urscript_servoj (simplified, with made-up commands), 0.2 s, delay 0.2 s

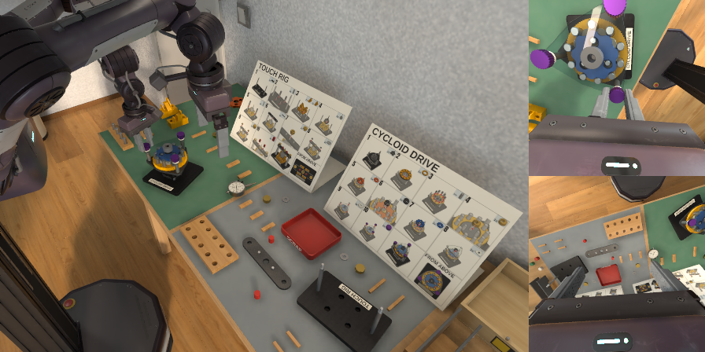R joints -31 146 46 95 -83 45 135, 485 -243 399, 0 0 -100, 0 100 0, 110. L joints 111 38 -123 123 -65 4 -71, 381 147 136, 0 0 -100, -88 -47 0, 24. Torso joints 781. Base. Camera 300 -854 869, 33 65 -68, 89 -45 0
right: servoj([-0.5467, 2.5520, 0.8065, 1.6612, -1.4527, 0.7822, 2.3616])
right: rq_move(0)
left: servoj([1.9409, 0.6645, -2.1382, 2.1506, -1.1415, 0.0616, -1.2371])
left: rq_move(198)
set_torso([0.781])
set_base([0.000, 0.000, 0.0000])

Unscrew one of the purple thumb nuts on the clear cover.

right: servoj([-0.5481, 2.5494, 0.8074, 1.6658, -1.4502, 0.7788, 2.3660])
left: servoj([1.8606, 0.7033, -2.0489, 2.1486, -1.2119, 0.0218, -0.3162])
left: rq_move(255)
set_torso([0.783])
set_base([0.000, 0.000, 0.0003])
